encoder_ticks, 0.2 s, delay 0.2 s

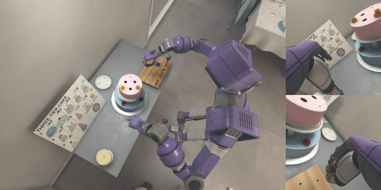R joints 44 53 -18 119 48 -75 19, 486 -254 920, 0 0 -100, 96 27 0, 20, tips 15 27 124, 24 63 126, 6 62 125, -10 41 57. L joints 39 50 -9 129 48 -74 18, 476 221 974, 17 -6 -98, -92 35 -18, 70, tips 15 12 123, 15 -101 125, 6 -44 74, -10 -40 66. Torso joints 443. Base. Camera 455 477 1901, 2 -44 -90, -97 -22 8
2545,2654,1840,3398,2598,1199,2267,20,15,27,124,24,63,126,6,62,125,-10,41,57,2492,2621,1945,3518,2592,1201,2248,70,15,12,123,15,-101,125,6,-44,74,-10,-40,66,443,0,0,2048

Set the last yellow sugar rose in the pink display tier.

2772,2511,1735,3350,2558,1035,2316,6,15,37,121,23,57,124,6,56,123,-11,43,56,2491,2621,1946,3517,2593,1202,2248,70,15,12,123,14,-105,123,6,-44,74,-10,-40,66,443,0,0,2048
